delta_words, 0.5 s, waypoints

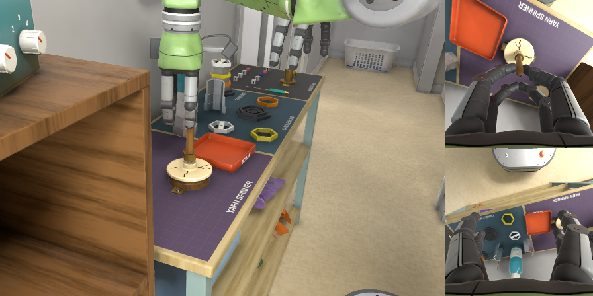R 159 171 783, 0 100 0, -56 0 -83, 126, tips 18 -74 147, 18 74 147, -18 74 147, -18 -74 147. L -58 266 662, 0 100 0, 0 0 -100, 6, tips 17 11 145, 18 -11 146, -18 -5 145, -18 4 144. Camera 386, 2 43 90, 100 -5 0

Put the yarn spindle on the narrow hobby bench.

R right 0 tipaway 0 L up 25 near 45 ccw 16 close 6t502468479i500545465m500542464r500459465
